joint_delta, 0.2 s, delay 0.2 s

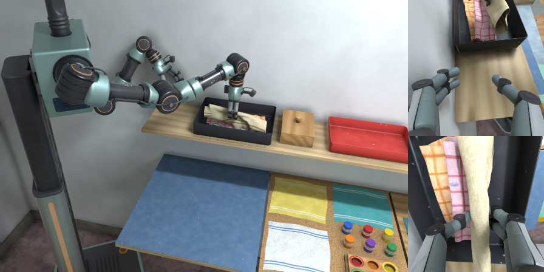R joints 61 -13 46 -3 -104 134, 676 -92 1185, 4 7 -100, -55 -83 -8, 11, tips 0 -14 144, 12 14 146, -12 14 145. L joints 12 -8 133 16 -113 58, 489 133 1228, 49 -37 -79, -66 -75 -5, 58, tips 0 38 146, 12 -37 147, -12 -37 147. Torso joints 930. Base. Camera 100 -1293 1975, 29 77 -56, 94 -33 2

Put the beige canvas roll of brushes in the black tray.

R484500505468488491489t500513495i500490496m500490496 L500500500500500500501t500500500i500500500m500501499 B500500500
